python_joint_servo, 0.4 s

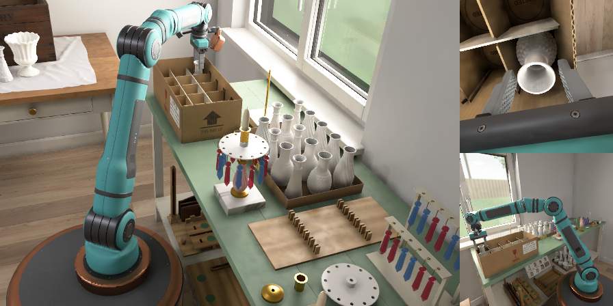R joints -41 22 77 0 81 51, 680 533 146, 0 0 -100, 18 98 0, 57. Base. Camera -269 -1169 962, 47 69 -55, 85 -53 6
arm.servo_j([-0.711, 0.385, 1.342, -0.001, 1.413, 0.893])
arm.gripper.move(0.057)
base.move(0.000, 0.000, 0.000)

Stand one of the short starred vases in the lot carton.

arm.servo_j([-0.694, 0.367, 1.265, -0.001, 1.507, 0.877])
